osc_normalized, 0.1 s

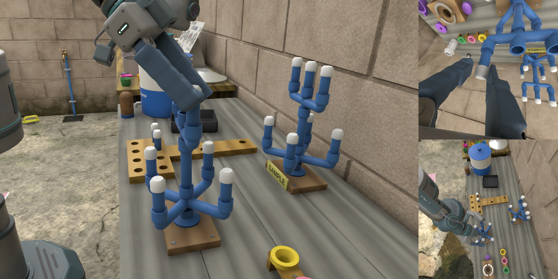R 355 -735 283, 44 -50 -74, 76 65 1, 31. Camera 100 -1097 401, 56 73 -40, 80 -60 2

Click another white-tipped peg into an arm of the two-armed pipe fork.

[-0.010, 0.022, 0.058, 0.000, 0.000, 0.000, 0.31]
